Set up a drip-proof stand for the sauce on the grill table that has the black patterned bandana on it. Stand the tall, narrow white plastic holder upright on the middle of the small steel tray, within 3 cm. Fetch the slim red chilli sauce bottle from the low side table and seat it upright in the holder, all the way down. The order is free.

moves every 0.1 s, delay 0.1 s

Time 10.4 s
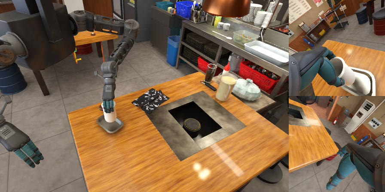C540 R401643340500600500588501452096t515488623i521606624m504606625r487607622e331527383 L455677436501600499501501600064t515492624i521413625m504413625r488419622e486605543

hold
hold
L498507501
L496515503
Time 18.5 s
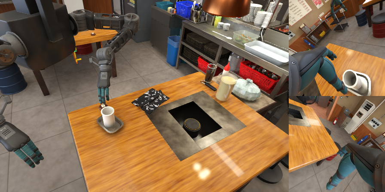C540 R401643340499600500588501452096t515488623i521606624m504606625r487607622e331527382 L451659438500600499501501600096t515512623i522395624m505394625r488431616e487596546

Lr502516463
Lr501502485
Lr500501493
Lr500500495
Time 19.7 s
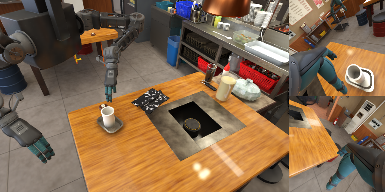C540 R409643344500600500588500452096t515488623i521606624m504606625r487607622e339527387 L460659442500600499501501600096t515512623i523395624m506394625r490460566e496595550

B525536500
B528540500
B530544500
B532548500
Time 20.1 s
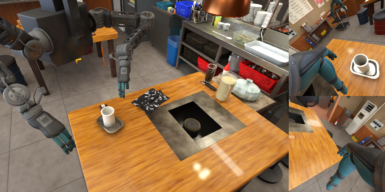C540 R426643353499600500588501452096t515488623i521606624m504606625r487607622e356527395 L476659451500600499501501600096t515512623i523395624m506394625r490460566e512595559

B534550500
B536553500
B538555500
B540557500
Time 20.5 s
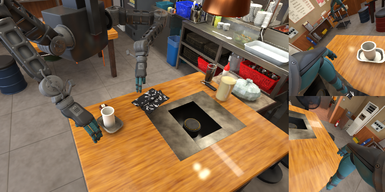C540 R452643366499600500588501452096t515488623i521606624m504606625r487607622e379527407 L503659465500600499501501600096t515512623i523395624m506394625r490460566e536596571

B540559500
B541560500
B542561500
B542561500
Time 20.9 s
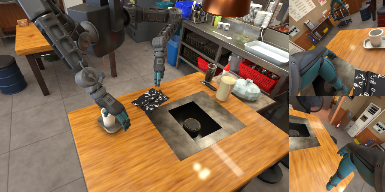C540 R480643381499600500588501452096t515488623i521606624m504606625r487607622e406527421 L531659479500600499501501600096t515512623i523395624m506394625r490460566e563595585

B542561500
B541561500
B540560500
B540558500
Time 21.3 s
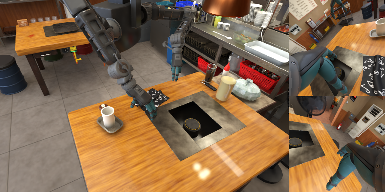C540 R509643396500600500588500452096t515488623i521606624m504606625r487607622e435527436 L559659494500600499501501600096t515512623i523395624m506394625r490460566e591596600

B539556500
B538555500
B536553500
B534550500
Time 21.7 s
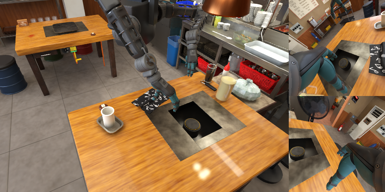C540 R535643409500600500588500452096t515488623i521606624m504606625r487607622e461527450 L585659507500600499501501600096t515512623i523395624m506394625r490460566e618595613

B532546500
B529543500
B527539500
B525535500
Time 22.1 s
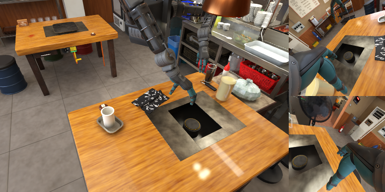C540 R554643419500600500588500452096t515488623i521606624m504606625r487607622e483527461 L605658517501600499501501600096t515512623i523395624m506394625r490460566e640596625

B521531500
B518527500
B515522500
B512518500
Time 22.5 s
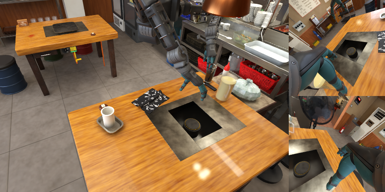C540 R570643427499600500588501452096t515488623i521606624m504606625r487607622e498527469 L621659526500600499501501600096t515512623i523395624m506394625r490460566e655596632

B509513500
B505507500
hold
hold
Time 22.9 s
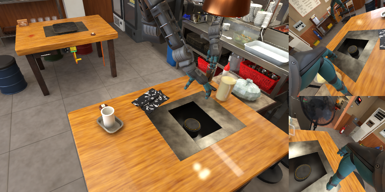C540 R575643430500600500588500452096t515488623i521606624m504606625r487607622e505527472 L626658528501600499501501600096t515512623i523395624m506394625r490460566e661596636

hold
hold
hold
hold
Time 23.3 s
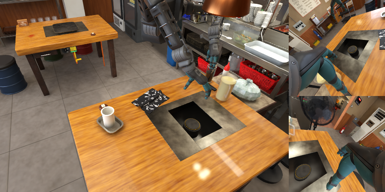C540 R575643429499600500588501452096t515488623i521606624m504606625r487607622e505527472 L625659528500600499501501600096t515512623i523395624m506394625r490460566e661596635

L512503508t500490501i501507501m501506500
L527505517500499500500t500483501i501515501m501512500
L538507525499498500500t500485501i500514501m500512500
L542508528499498500500t500487500i500511500m500512500
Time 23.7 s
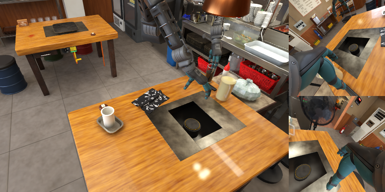C540 R575643429500600500588500452096t515488623i521606624m504606625r487607622e505527472 L631660531501600499500501600087t515503624i524403626m506400625r490460566e661596641

L543509530499497500500t500486500i500511500m500512500e490497537
L543509531499497499500t500486500i500511500m500512500e489495535
L542509533499497499500t500489500i500511500m500512500
L541509534499497500500t500497500i500505500m500511500
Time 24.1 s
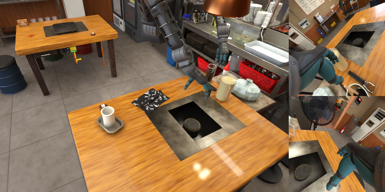C540 R575643430500600500588500452096t515488623i521606624m504606625r487607622e505527472 L649663544501600497497503600054t515485624i524418626m506416625r490460566e657595657

L539509536499497500500t500498500i500505500m500505500
L539508537499496499500t500501500i500501500m500501500
L537508538499496499500t500495499i500504499m500501499r500500499
L535509539499497500500t500498500i500502500m500502500r500499500
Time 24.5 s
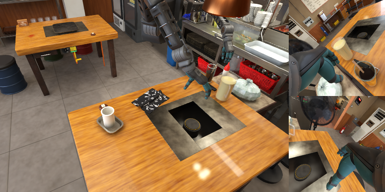C540 R575643430500600500588500452096t515488623i521606624m504606625r487607622e505527472 L669667561502600496491505599041t515481624i524425626m506424625r490460566e650595670

L534509541499497500500t500496499i500503499m500503499
L534508542499496499500t500501500i500499500m500499500r500500501e485497520
L533508542499496499500i500500501m500501500
L532508542499497499500i500499501
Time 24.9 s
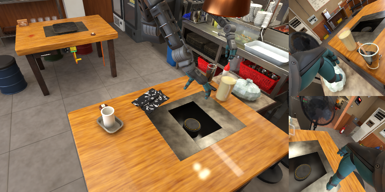C540 R575643430500600500588500452096t515488623i521606624m504606625r487607622e505527472 L684671578503600494486506599037t515478624i524427625m506426625r490460566e643596680

L531508543499497499500
L532507543499497499500
L532507543499497500500
L532508543499497500500
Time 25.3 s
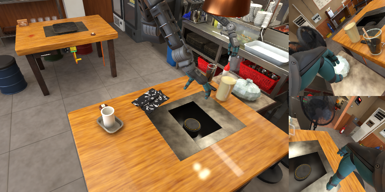C540 R575643430500600500588501452096t515488623i521606624m504606625r487607622e505527472 L698674597504600492481508598037t515479624i524427626m506427625r490460566e638596686

L531511543500497499500
L529516540500498499500
L525525533499498500500
L519534525e509510489
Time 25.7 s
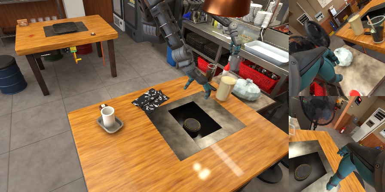C540 R575643430500600500588501452096t515488623i521606624m504606625r487607622e505527472 L709679612504600492478509597037t515479624i524427626m506427625r490460566e637598687

L510537514500499499500e510511488
L504536504
L500532500
L500524500
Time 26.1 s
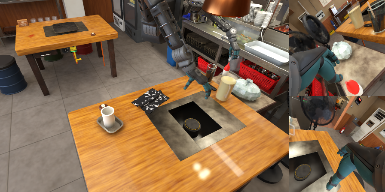C540 R575643430499600500588501452096t515488623i521606624m504606625r487607622e505527472 L715694619505599491477510597037t515479624i524427626m506427625r490460566e641604682

L500513500
L500505500
L500501500
hold
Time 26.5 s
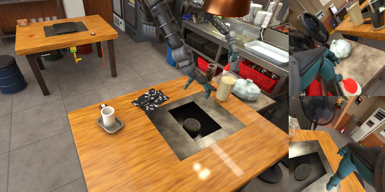C540 R575643430499600500588501452096t515488623i521606624m504606625r487607622e505527472 L715701619505599491477510597037t515479624i524427626m506427625r490460566e642607680

hold
L502504508
L504508515
L504510516e497510499
L503508513e497511500
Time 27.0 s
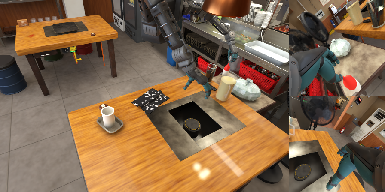C540 R575643430499600500588501452096t515488623i521606624m504606625r487607622e505527472 L715703623505599491477510597037t515479624i524427626m506427625r490460566e642608679

L501505508e498507500
L501502504
L501500501
hold
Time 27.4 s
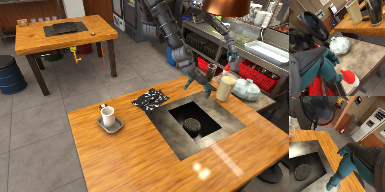C540 R575643430499600500588501452096t515488623i521606624m504606625r487607622e504527472 L716705626505599491477510597037t515479624i524427626m506427625r490460566e641611679

hold
hold
L500511500t500499500i500503499
L500522500t501492499i499506499m500504499r500500498
L499524499t500499500i500502500m500501500r500500499e500520491
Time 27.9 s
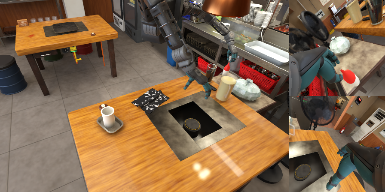C540 R575643430500600500588501452096t515488623i521606624m504606625r487607622e504527472 L717706626505599491477510597037t515479624i524427626m506427625r490460566e641612679

L500518500t501491499i500505499m500505499r500500498e499518493
L500510501t500500501i501500500m500501501r500500501e497510497
Lt500494499i500503499m500503499r500499500
Lt499503501i500498501m500499501r500500501
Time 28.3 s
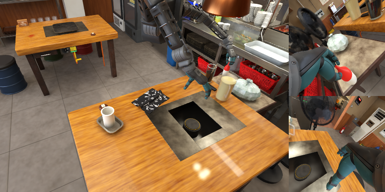C540 R575643430499600500588501452096t515488623i521606624m504606625r487607622e505527472 L716714626505599491477510597025t516472623i524433625m506431625r490460565e641619675

Lt499498501i500503501m500504501
Lm500503501
Lt500496500i500505500m500505500
Lt500494500i500506500m500506500
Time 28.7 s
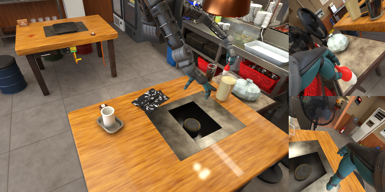C540 R575643430499600500588501452096t515488623i521606624m504606625r487607622e505527472 L716714626505599491477510597023t515472625i524434626m506434626r490460566e641619676

Li500506500
Lt500495500i500506500m500506500
Lt500500499i500501500m500506500
Lt500500499i499501499m500506499
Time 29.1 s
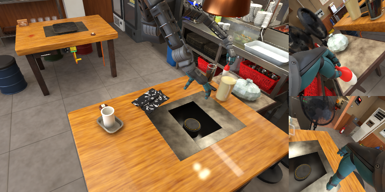C540 R575643430499600500588501452096t515488623i521606624m504606625r487607622e505527472 L716714626505599491477510597013t515468625i524439626m506440626r490460566e641619676

Lt500497499i499504499m500501499
Lt501487497i499508498m500503498r500500499
Lt502480494i499510497m499505497r500500497
Li498511496m499506497
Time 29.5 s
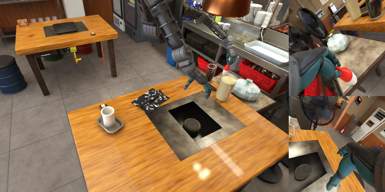C540 R575643430499600500588501452096t515488623i521606624m504606625r487607622e505527472 L716714626505599491477510597011t515468624i524440626m506443625r490460566e641619676

Lm499507496r500500497
Lm500507497r500500497
Lt503483494i498512496
Lt503482494r500500497
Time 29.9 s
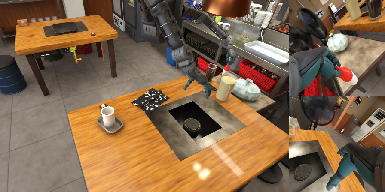C540 R575643430499600500588501452096t515488623i521606624m504606625r487607622e505527472 L716714626505599491477510597009t514466624i524440626m505444625r490460562e641619676

Lr500499497
L500499500t503481494i497512496
L500490501t503480493r500499498
L500478500i497513495m500508496r500499498
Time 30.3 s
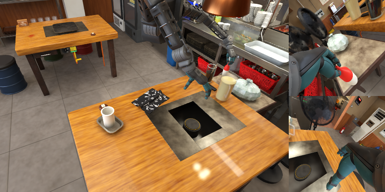C540 R575643430499600500588501452096t515488623i521606624m504606625r487607622e505527472 L716714626505599491477510597008t514465624i525440626m506444625r490459558e641619676

L501464500i497514495
L501455500t503479492i497515495r500499499
L500449501500502500500t503478491i496515494m499509495
L500447500500504501500
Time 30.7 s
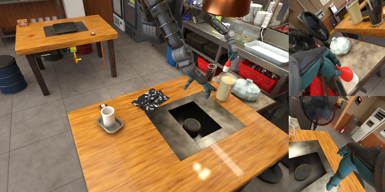C540 R575643430500600500588501452096t515488623i521606624m504606625r487607622e505527472 L717700626505599491477510597008t514465624i525440626m507444625r490458556e639611682

L500446500500506501500
L500446499500507500500
L500447500500507500500
L500447500499507501500e499485504
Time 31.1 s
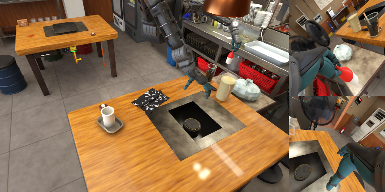C540 R575643430500600500588501452096t515488623i521606624m504606625r487607622e505527472 L716678626505600491484509598008t514465624i524440626m506444625r490457556e636603687

L500447500499508501500e502485501
L500446499500509500500e503489499
L499447499500509500500
L497448496500509500500
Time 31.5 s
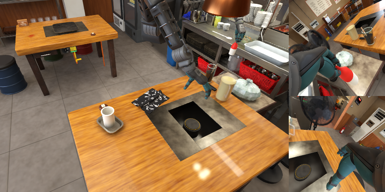C540 R575643430499600500588501452096t515488623i521606624m504606625r487607622e505527472 L716654626503599490496510599008t514465624i524440626m506444625r490457556e636597688

L492451488500509501500
L486457478500510501500
L479469468500510500500
L474481461500510500500
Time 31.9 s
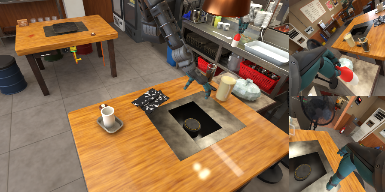C540 R575643430500600500588501452096t515488623i521606624m504606625r487607622e505527472 L713634621502599490510510599008t514465624i524440626m506444625r490457556e638594687

L471491458500510501500
L471497456500510501500
L470499456500510500500
L470500456499510500500e509501490
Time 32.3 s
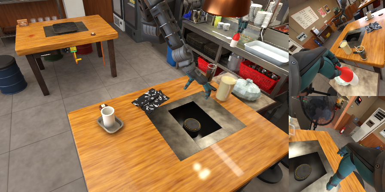C540 R575643430499600500588501452096t515488623i521606624m504606625r487607622e505527472 L701629604500600490524509597008t514465624i524440626m506444625r490457556e640594684

L470500457499510500500e511501487
L469499457500510500500e512500486
L468500457500510500500
L468499458500510501500
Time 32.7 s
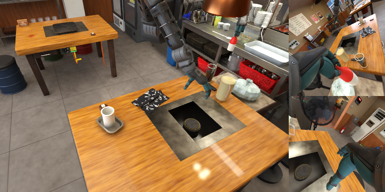C540 R575643430499600500588501452096t515488623i521606624m504606625r487607622e505527472 L687629585499600490538509592008t514465624i524440626m506444625r490457556e644595679

L467500459500510501500t505479492i497516494m500508496
L465500460499510500500
L463500462499509500500
L462500464500509500500e512502477
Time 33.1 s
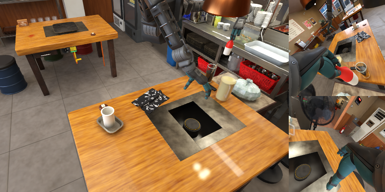C540 R575643429499600500588501452096t515488623i521606624m504606625r487607622e505527472 L674629569497600491550509586008t514465624i524440626m506444625r490457556e651597670

L460500466500509500500e512499475
L459499467500509500500e511501475
L458500469500508501500e510503475
L457499469499508501500e510500472
